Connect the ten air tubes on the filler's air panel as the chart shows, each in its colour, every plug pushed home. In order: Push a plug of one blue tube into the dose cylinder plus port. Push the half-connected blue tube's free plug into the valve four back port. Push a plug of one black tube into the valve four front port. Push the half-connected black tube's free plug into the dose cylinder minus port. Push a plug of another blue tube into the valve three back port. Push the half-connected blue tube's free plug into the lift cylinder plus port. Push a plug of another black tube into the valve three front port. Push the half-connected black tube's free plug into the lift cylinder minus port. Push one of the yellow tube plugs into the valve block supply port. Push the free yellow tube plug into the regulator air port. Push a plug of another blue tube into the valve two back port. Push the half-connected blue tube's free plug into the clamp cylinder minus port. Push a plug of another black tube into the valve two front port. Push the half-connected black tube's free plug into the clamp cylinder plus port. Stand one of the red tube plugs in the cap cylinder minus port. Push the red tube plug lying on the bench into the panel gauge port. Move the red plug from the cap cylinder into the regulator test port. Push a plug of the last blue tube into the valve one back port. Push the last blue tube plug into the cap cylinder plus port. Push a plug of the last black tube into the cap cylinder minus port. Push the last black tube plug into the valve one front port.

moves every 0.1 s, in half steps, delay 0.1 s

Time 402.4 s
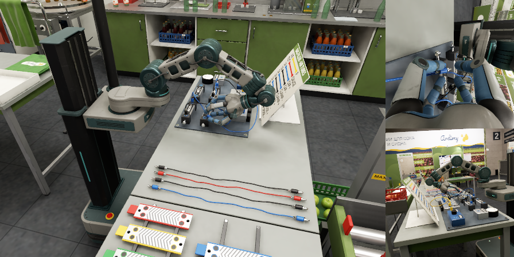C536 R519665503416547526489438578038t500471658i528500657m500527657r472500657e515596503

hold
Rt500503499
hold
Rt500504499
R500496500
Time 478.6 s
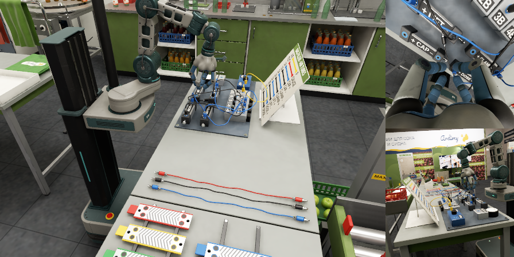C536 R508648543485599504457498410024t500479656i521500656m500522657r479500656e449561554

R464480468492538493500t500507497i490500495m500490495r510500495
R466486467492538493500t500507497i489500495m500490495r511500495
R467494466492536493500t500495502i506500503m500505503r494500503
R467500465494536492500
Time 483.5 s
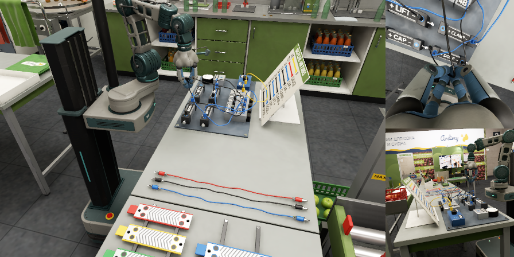C536 R494637523508600497445502416001t500489658i510500660m500509660r489500660e430563566

R503484488496464495500
R505486487496464495500
R502488486495464498500
R502488484495464498500
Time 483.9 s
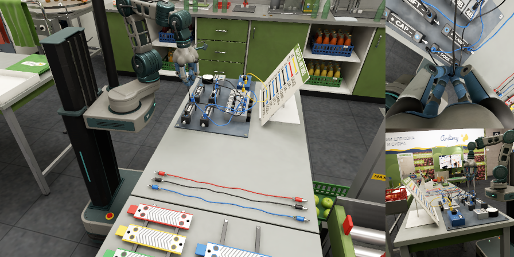C536 R495634520512599497471500404000t500489658i510500660m500509660r489500660e431563567

R503490483495462498500
R503490483495462498500
R503492483495464498500
R503494483493464499500
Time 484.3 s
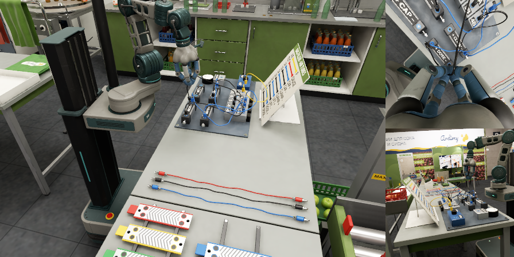C536 R496632517514599496498496400000t500490658i510500660m500509660r489500660e433563567

R503496483493464499500
R503496483495466498500
R502496486495472498500
R501498488496478500500
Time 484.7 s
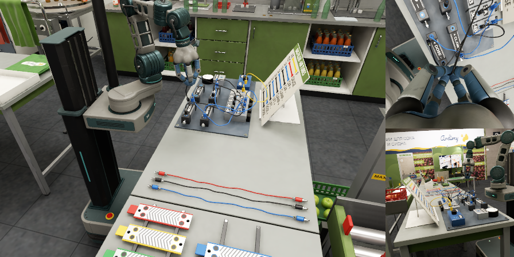C536 R497631513517599496524492403000t500490658i510500660m500509660r489500660e435563567

hold
R501500497500496500500
hold
hold
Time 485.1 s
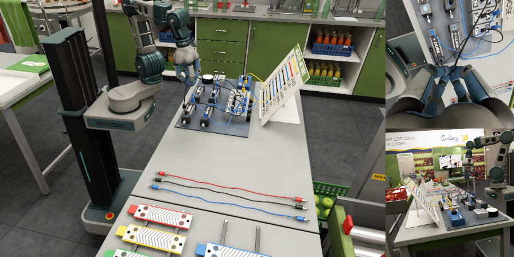C536 R497631512517598496532490406000t500490658i510500660m500509660r489500660e436563566

hold
hold
hold
hold
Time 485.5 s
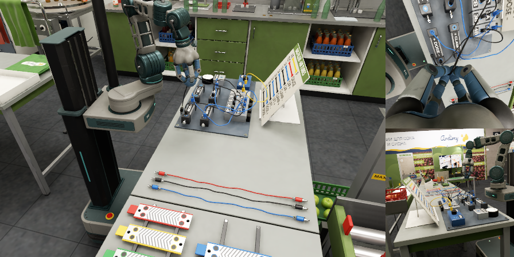C536 R497631512517598496531490406000t500490658i510500660m500509660r489500660e436563566

hold
hold
hold
hold
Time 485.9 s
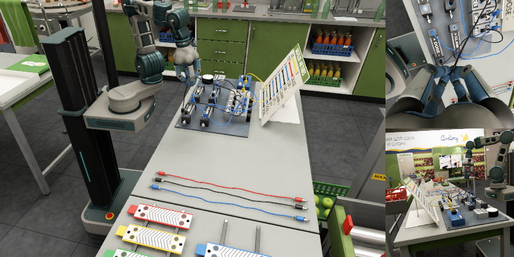C536 R497631512517598496531490406000t500490658i510500660m500509660r489500660e436563566

hold
R498500496
R499500492499498503500
R497502488497496503500
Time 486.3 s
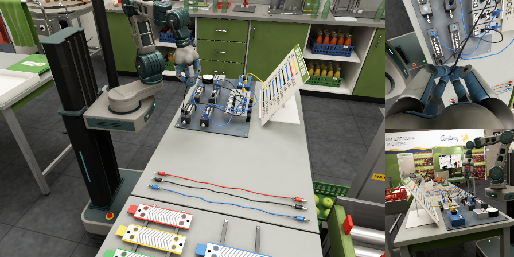C536 R497631512517598495531490406000t500490658i510500660m500509660r489500660e436563566

R497502488495496504500
R498500490495496504500
R498500490495496504500
R497500488495498504500
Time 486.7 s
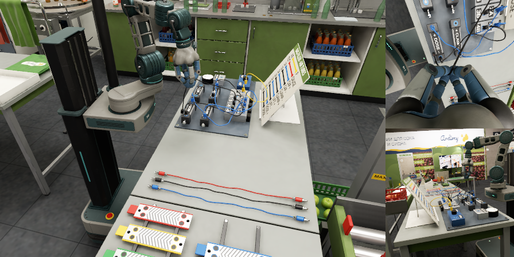C536 R497631509514599493535489407000t500490658i510500660m500509660r489500660e436563564

R499500487498498505500
R500500489498496505500
R500502489495496504500
R498502490495496504500
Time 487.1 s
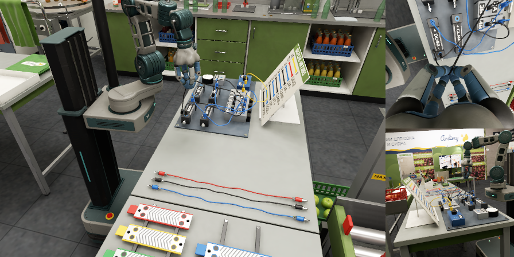C536 R496632507510599491537488408000t500490658i510500660m500509660r489500660e437562562

R497502488497496503500
R498502486497498503500
R499500487495498504500
R500502489495496504500
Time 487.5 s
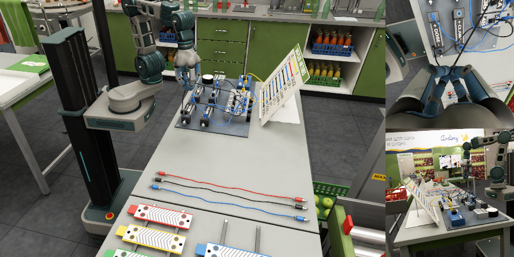C536 R496632504508599489540487409000t500490658i510500660m500509660r489500660e438562560

R500502489496496506500
R499502487498496505500
R500502489497496503500
R500502489495498504500
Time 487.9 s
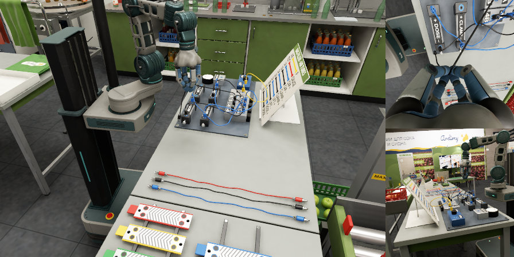C536 R496633502505599487543486411000t500490658i510500660m500509660r489500660e440561558

R500502489495496504500
R499502487497496503500
R499504487497496503500
R498498501500500500500
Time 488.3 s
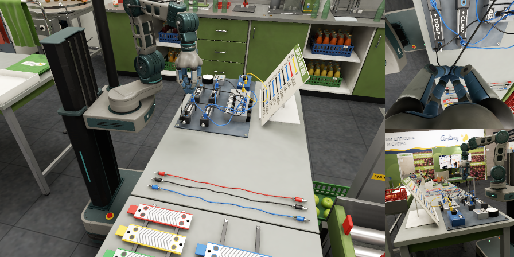C536 R496634500502599484546485412000t500490658i510500660m500509660r489500660e442561557

hold
hold
hold
hold
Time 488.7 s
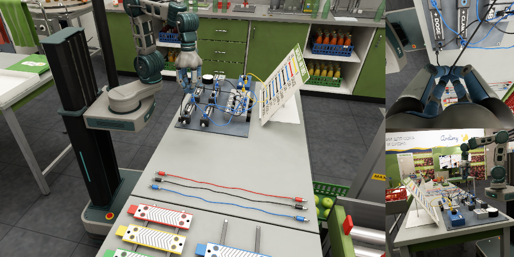C536 R496633501502599484546485412000t500490658i510500660m500509660r489500660e441561557

hold
hold
hold
hold
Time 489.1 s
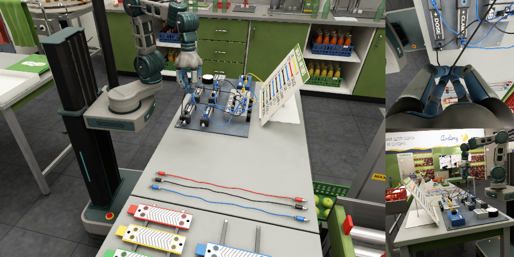C536 R496633501502599484546485412000t500490658i510500660m500509660r489500660e441561557

hold
hold
hold
hold
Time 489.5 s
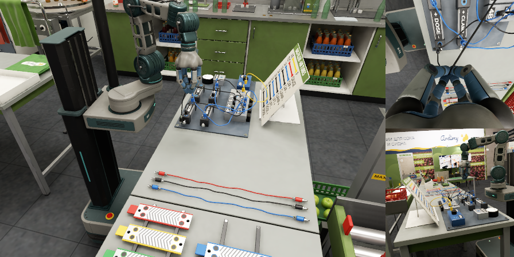C536 R496633501502599484546485412000t500490658i510500660m500509660r489500660e441561557

hold
hold
hold
hold
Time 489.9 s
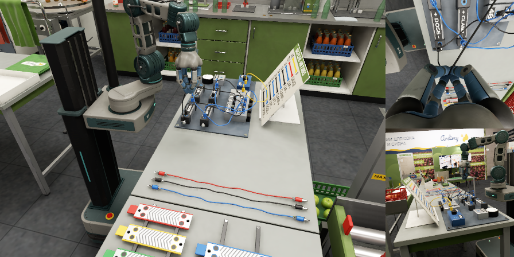C536 R496633501502599484546485412000t500490658i510500660m500509660r489500660e441561557

R501498497502488504500
R505498496505474506500
R506498495506466508500
R507498497508464507500
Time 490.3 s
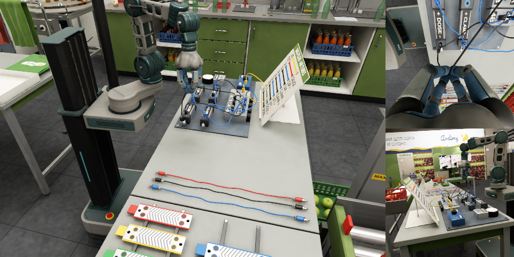C536 R497633500501599486556488418000t500490658i510500660m500509660r489500660e443561555

R507498497510464507500
R509498496510464507500
R509500496509464505500
R507500497509462500500
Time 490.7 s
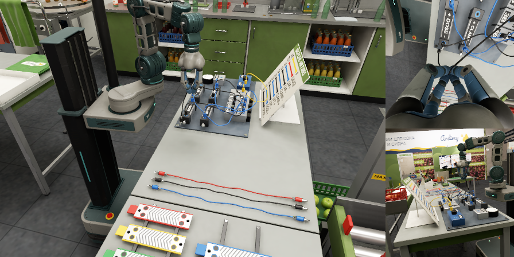C536 R499633500498600492576496436000t500490658i510500660m500509660r489500660e447561552

R506500495508462499500
R507500492508464499500
R507500492510464498500
R507502490510462498500
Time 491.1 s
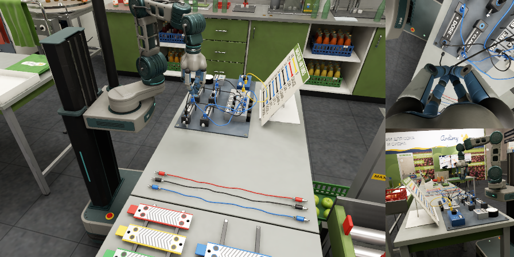C536 R501633499500600497591499458000t500490658i510500660m500509660r489500660e449561550

R507502490510462498500
R505504491510464498500
R503504492511464495500
R503506492512464492500
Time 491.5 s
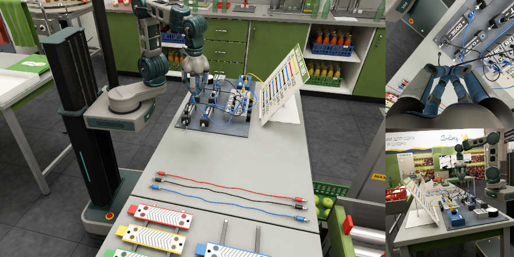C536 R503634498501600504599500484000t500490658i510500660m500509660r489500660e453561546

R499510494516466491500
R497516499518468492500
R496522506524472489500
R498526514529478487500
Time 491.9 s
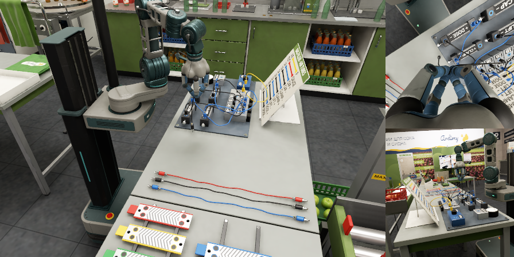C536 R504637498504599516600494508000t500490658i510500660m500509660r489500660e457561539

R495528524532486488500
R494526536532490488500
R494522540530494489500
R496516535525498491500
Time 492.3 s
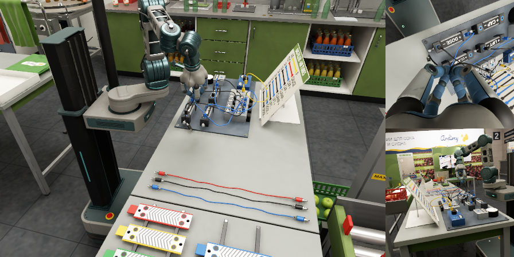C536 R503642504510592537597484515000t500490658i510500660m500509660r489500660e460561529

R496510521
R498504510506500499500
hold
hold
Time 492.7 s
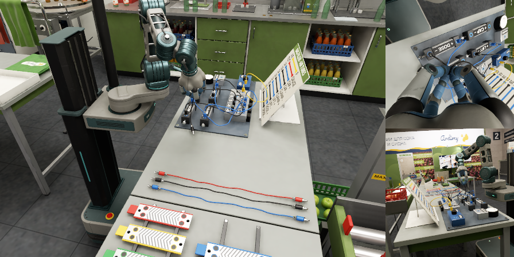C536 R502644508512588545597480514000t500490658i510500660m500509660r489500660e460561527

hold
R498518496502500499500
R498536490504500498500
R495544485505500498500
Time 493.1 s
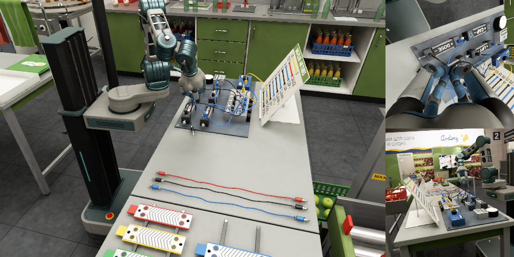C536 R502647508512588546597479514000t500490658i510500660m500509660r489500660e461562525

R494544483504500498500
R495542478504500498500
R496540476504500500500
R496540471
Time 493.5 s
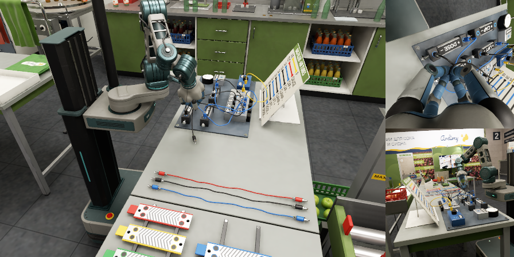C536 R501657503513585551597478513000t500490658i510500660m500509660r489500660e463564517

R495538469502500499500
R494536468
R495534465
R497530469
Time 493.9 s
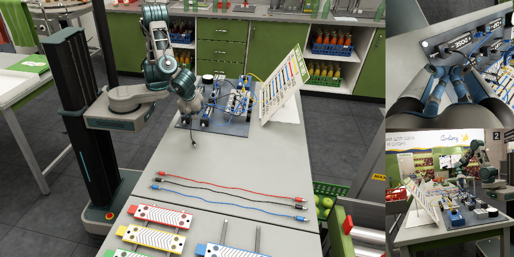C536 R500665497513584552597477513000t500490658i510500660m500509660r489500660e465567508

R496524471
R495512480e502512490
hold
hold
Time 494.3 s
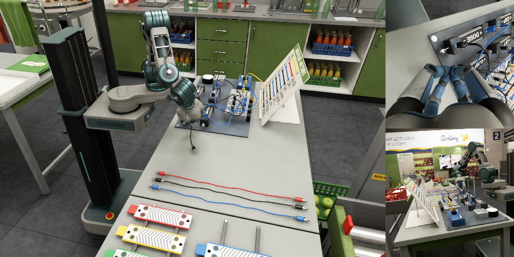C536 R500669493513585552597477512000t500490658i510500660m500509660r489500660e466569505

hold
hold
hold
R501498502
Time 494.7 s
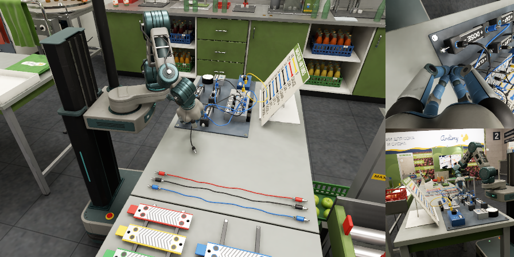C536 R500669493513585551597477512000t500490658i510500660m500509660r489500660e466569505

R505498506i480500488r521500488
R504498505t500504496i490500492m500490492r511500492
Rt500487500i510500498m500509497r492500497
Rt500481499i525500500m500521499r476500499
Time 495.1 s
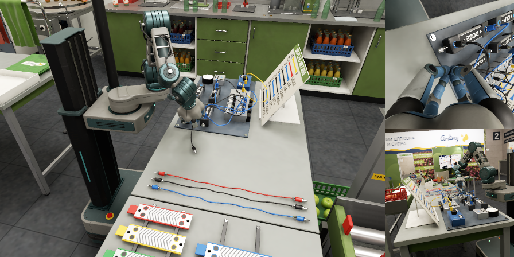C536 R501669493513585551597477512002t500489658i510500659m500510659r489500659e466569506

Ri522500499m500520499r478500499
Rt500485500i521500499m500517500
Rt500493500i513500497r494500499
Rt500497500i507500499
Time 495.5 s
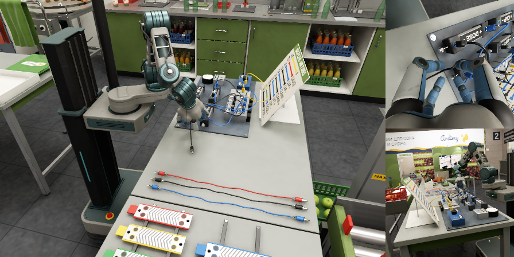C536 R501669493513585551597477512043t500468658i534500658m500530658r467500658e466569506

Ri499500500m500502500
Ri495500501
hold
hold
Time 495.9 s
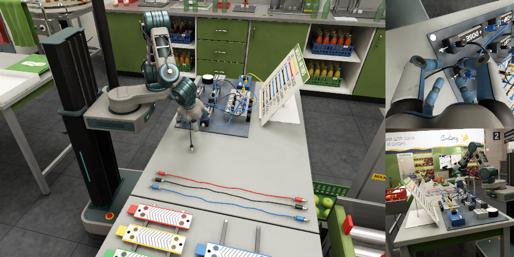C536 R501669493513585551597477513047t500467658i535500657m500533658r467500657e466569506

hold
R508482499495506504500
R514464498490514511500
R514456498487520515500
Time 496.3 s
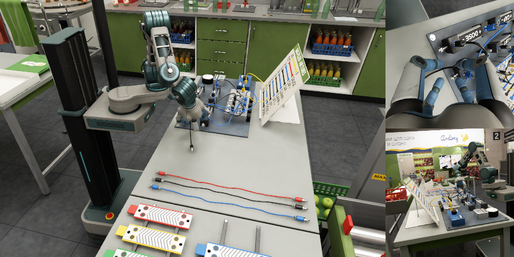C536 R502666493513586549597480510047t500467658i533500658m500533658r467500657e466567510

R512458497488524516500
R508462494488526516500
R505466491488528516500
R502468490489528516500
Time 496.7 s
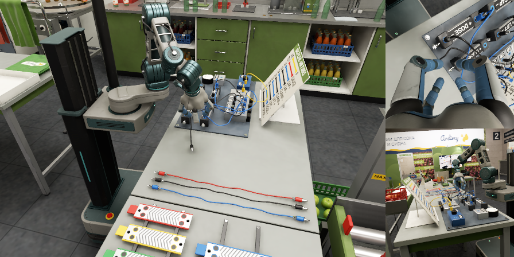C536 R504658492510592538599492493047t500467658i533500658m500533658r467500657e464564519

R500470489491530515500
R500474489491530513500
R500476489490528511500
R498478490492526510500
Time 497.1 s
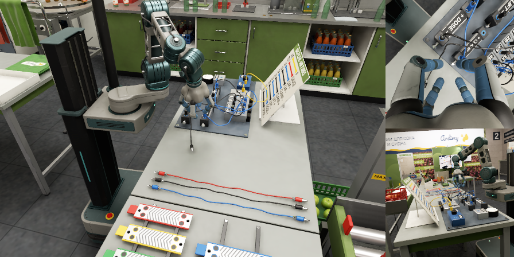C536 R504652489508596528596501472047t500467658i533500658m500533658r467500657e463563525

R499482492493522510500
R500490496495512504500
hold
hold
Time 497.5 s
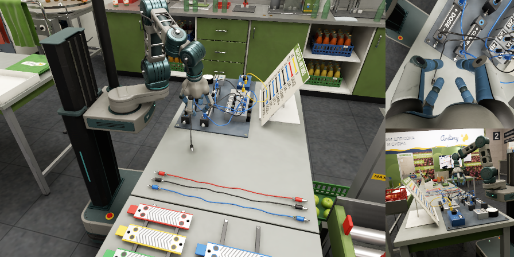C536 R504648488506597523591504459047t500467658i533500658m500533658r467500657e462562527

hold
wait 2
Re500492496
hold
R501498497499502503500t500505500i495500500m500495500r504500500e495494494
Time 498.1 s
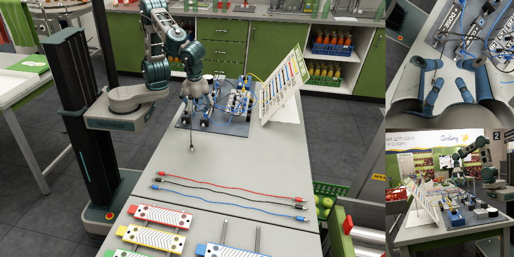C536 R504648488506597523591504460047t500467658i533500658m500533658r467500657e462561527

R499490494495508509500e494498496
R499484483491516515500t500505500i495500500m500495500r504500500
R502482475489530525500t500501499i498500499m500498499
R506484469488542532500t500505498i493500497m500493497r507500497
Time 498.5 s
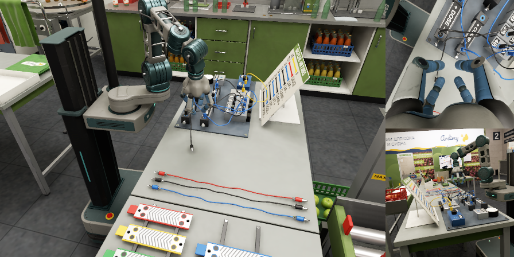C536 R504646485500598519587509451037t500472657i529500657m500528658r471500657e462561526

R507484462490552535500t500502499i497500499m500497499r502500499
R507484457492558532500t500505499i493500498m500492498r507500498
R508486455494562527500t500507498i490500496m500489496r510500496
R509488452495564522500t500507497i488500495m500488495r511500495
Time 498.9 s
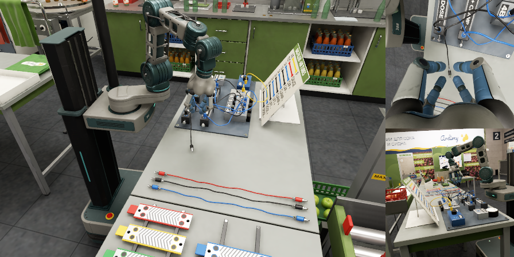C536 R505643477483597516557523421027t500476656i523500655m500522656r476500655e470563517

R507488453496564515500t500495502i506500503m500507503r495500503
R505488458493566508500m500511504
R501488462487566499500t500493503
R497490469481564493500
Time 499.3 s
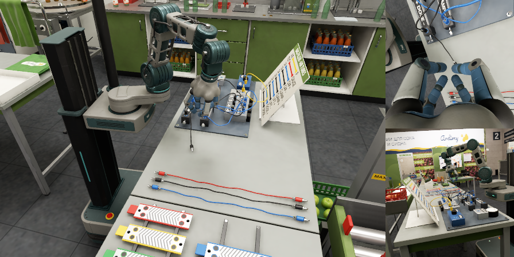C536 R507640467483596520511522403031t500474657i524500657m500524656r475500657e475567512

R489492476475560487500
R489494481467558484500
R489498490460554485500
R483502497454548486500
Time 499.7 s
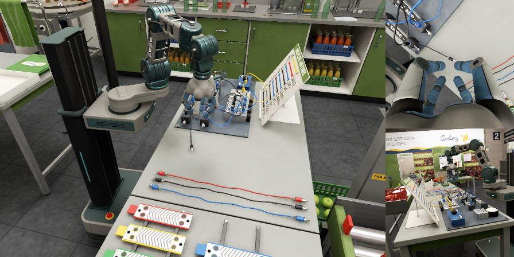C536 R505639462498600504468504405035t500473657i527500658m500527657r473500658e467565522

R477506502449542488500
R473512508445538490500
R469520514439526492500
R463526519433516493500
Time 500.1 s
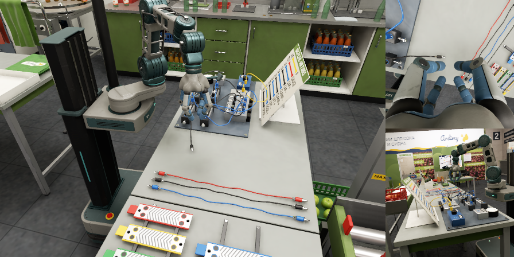C536 R501641461504594468440476424035t500473657i527500658m500527657r473500658e457562542

R457534526433506493500
R452542530437502496500
R453554532446500498500
R458560530460498498500e514514502
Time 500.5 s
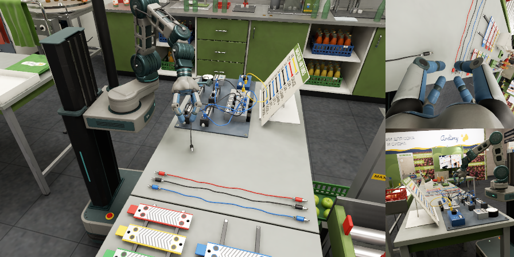C536 R492648465506570429434450445035t500473657i527500658m500527657r473500658e449562552

R472556521475496498500e525524491
R484548514487498499500e527526488
R492528506e520518491
R499512503e510506498
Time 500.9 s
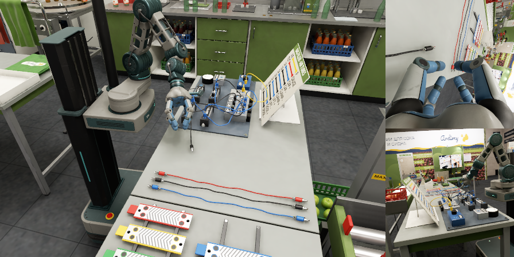C536 R486659469508558419433443452035t500473657i527500658m500527657r473500658e454566551

hold
hold
R520510491
R540524482
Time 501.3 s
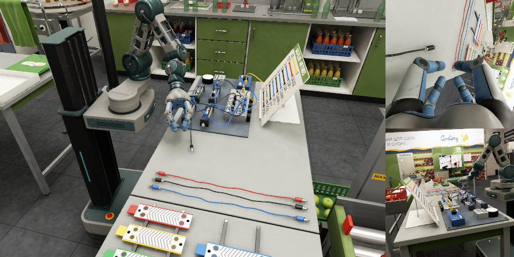C536 R487660469508557419433442453035t500473657i527500658m500527657r473500658e456567550

R551538477
R548548476
R535554480
R518554487
